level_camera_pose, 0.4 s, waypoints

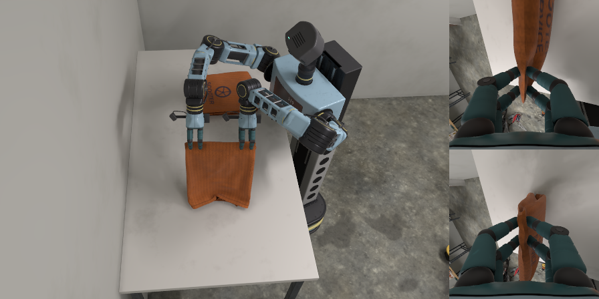R -77 1203 942, 1 91 -42, -2 42 91, 3, tips 18 -12 131, 19 8 131, -19 9 131, -19 -10 132. L 113 1203 945, 0 91 -41, -1 41 91, 2, tips 19 8 131, 19 -10 131, -19 -11 131, -19 9 132. Base. Camera 1492, 2 79 61, 100 -3 0
R481801486501591458498542591003t500500500i500500500m500500500r500500500 L528801486500591459499541591002t500500500i500500500m500500500r500500500 B500500500

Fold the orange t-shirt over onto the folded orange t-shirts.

R484791493498593463506537593000t501529483i500461469m500462471r500540469 L531791490498593464507536593000t500471481i500541469m500540470r500461469
